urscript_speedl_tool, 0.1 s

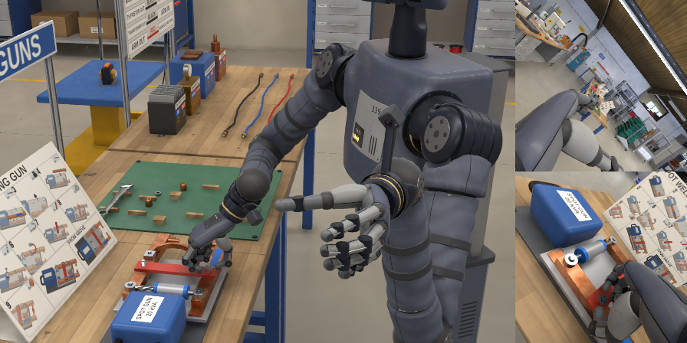R -113 817 1287, -1 100 1, -97 0 -23, 15, tips 17 26 106, 17 68 108, 7 44 73, -10 40 64, -22 40 57. L 53 372 689, -92 -4 -40, -40 11 91, 96, tips 15 12 123, 21 -106 124, 4 -106 125, -13 -107 122, -28 -104 102. Base. Camera 872, 0 41 91, 100 1 0

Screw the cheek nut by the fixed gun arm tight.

speedl(in_tool([0.007, 0.008, 0.003, 0.06, 0.02, -1.85]), a=5) # right
rq_move(214) # right
set_thumb([0.000, 0.000, 0.000]) # right
set_index([0.000, 0.000, 0.000]) # right
set_middle([0.000, 0.000, 0.000]) # right
set_ring([0.001, 0.001, 0.013]) # right
set_little([0.000, 0.000, 0.000]) # right
speedl(in_tool([0.000, 0.000, 0.000, 0.00, 0.00, 0.00]), a=5) # left
rq_move(0) # left
set_thumb([0.000, 0.000, 0.000]) # left
set_index([0.000, 0.000, 0.000]) # left
set_middle([0.000, 0.000, 0.000]) # left
set_ring([0.000, 0.000, 0.000]) # left
set_little([0.000, 0.000, 0.000]) # left
set_base([0.000, 0.000, 0.00])
